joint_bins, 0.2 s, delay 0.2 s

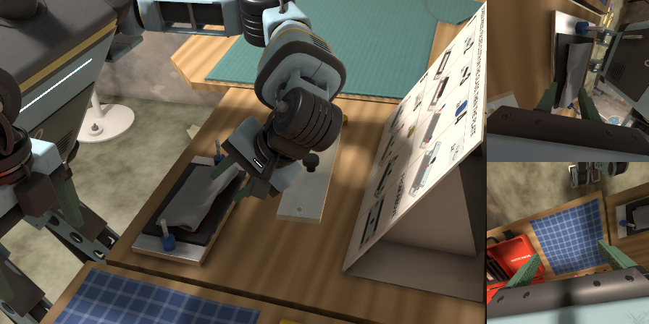R joints 135 63 -72 133 114 -107 75, 359 -261 192, 0 0 -100, 0 100 0, 110. L joints 124 12 -96 76 -51 106 -28, 438 44 74, -67 4 -74, -74 5 67, 40. Torso joints 304. Camera 799 -549 635, -39 70 -60, 90 42 -9

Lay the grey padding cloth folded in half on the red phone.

128 128 128 128 128 128 128 255 128 128 128 128 128 128 128 94 128
